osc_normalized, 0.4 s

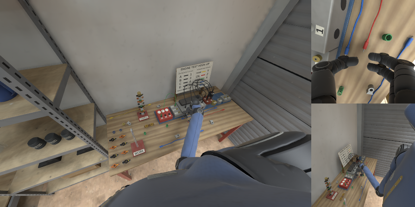R 585 -554 65, 0 0 -100, -95 -32 0, 22, tips 0 -23 158, 15 22 160, -15 22 160. Base. Camera 128 -32 1011, 62 -21 -75, -33 -94 0

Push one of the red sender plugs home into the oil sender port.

[-0.006, 0.000, -0.037, -0.006, -0.001, -0.386, 0.71, 0.000, 0.000, 0.000, 0.000, 0.000, 0.000, 0.000, 0.000, 0.000, 0.000, 0.000, 0.000]
